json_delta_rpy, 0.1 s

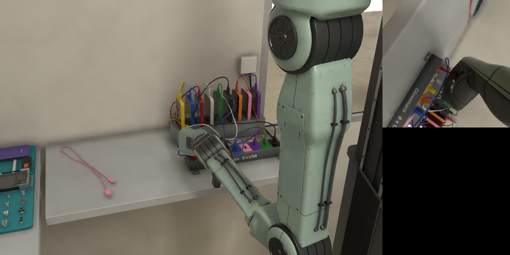R 212 -517 930, -49 -82 -29, 87 -47 -15, 0, tips 22 50 129, 25 64 131, 8 54 75, -14 52 67. Camera 285 672 1612, -2 -88 -47, -100 2 -1

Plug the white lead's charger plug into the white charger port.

{"arm": {"position": {"x": 0.1, "y": 0.0, "z": -1.0}}}
